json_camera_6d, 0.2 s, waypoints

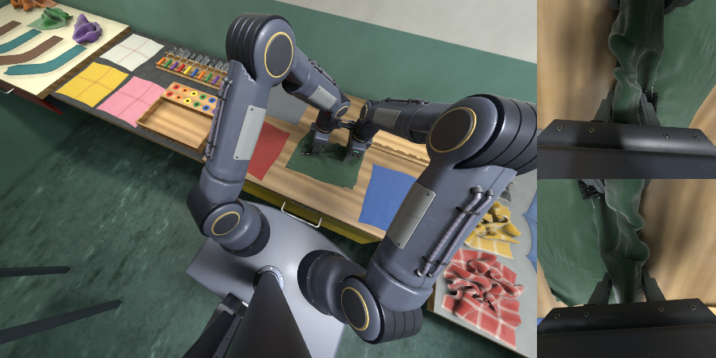R 309 -96 727, 0 41 91, 28 -88 39, 45. L 193 -132 744, -1 40 91, -28 88 -39, 35. Base. Head 30 66. Camera 1463, 0 -40 -92
{"right": {"position": [0.309, -0.096, 0.727], "rotation": [-0.961, -0.251, 0.114, 0.276, -0.879, 0.389], "gripper": 0.045}, "left": {"position": [0.193, -0.132, 0.744], "rotation": [0.959, 0.261, -0.108, -0.283, 0.876, -0.390], "gripper": 0.035}, "base": [0.000, 0.000, 0.000], "head": [0.519, 1.154]}

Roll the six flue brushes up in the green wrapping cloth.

{"right": {"position": [0.310, -0.096, 0.728], "rotation": [-0.960, -0.255, 0.116, 0.280, -0.879, 0.386], "gripper": 0.043}, "left": {"position": [0.192, -0.130, 0.744], "rotation": [0.959, 0.262, -0.108, -0.283, 0.876, -0.391], "gripper": 0.033}, "base": [0.000, 0.000, 0.000], "head": [0.519, 1.154]}
